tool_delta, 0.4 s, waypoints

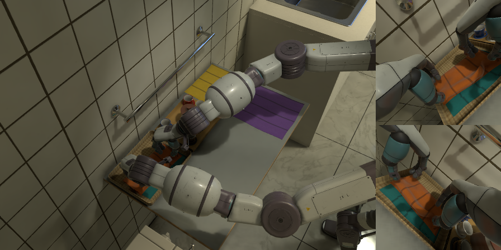R -115 1215 842, 0 100 1, -93 0 36, 31, tips 21 32 153, 30 84 155, 6 84 155. L -227 1214 716, 0 100 1, 66 1 -75, 42, tips 22 -28 153, 30 -90 154, 6 -90 154. Base. Camera 1278, -2 78 63, 100 2 0

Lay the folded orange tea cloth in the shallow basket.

R493505516499500499501t500500500i500499500m500500500 L510497517501499498494t500496500i500504500m500504500 B500500500
